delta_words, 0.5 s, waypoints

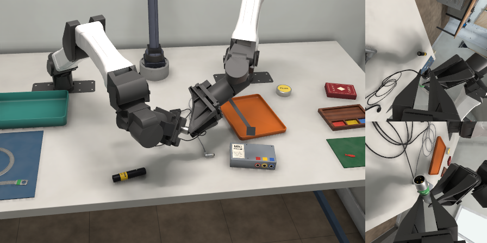R 15 714 892, 77 52 38, 27 -80 53, 19. L 57 715 878, -79 44 -44, -24 -87 -44, 23. Camera 819, 2 61 79, 100 -4 0

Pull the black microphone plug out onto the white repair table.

R down 1 near 1 tipaway 0 close 10 L down 2 near 4 ccw 1 close 23
